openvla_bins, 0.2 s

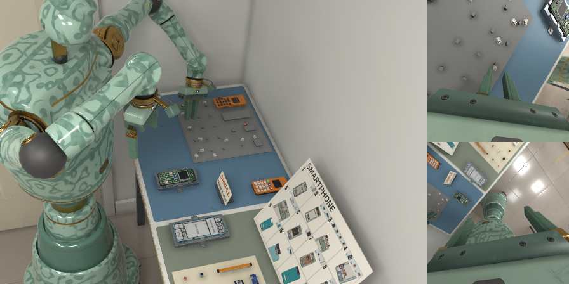R -173 -10 1374, -8 72 69, -31 64 -70, 110. L -90 -99 2131, -13 94 31, -75 11 -65, 22. Base. Camera 1465, 7 -72 -69

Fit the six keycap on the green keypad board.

128 128 128 128 128 128 255 129 128 133 127 120 120 51 128 128 128
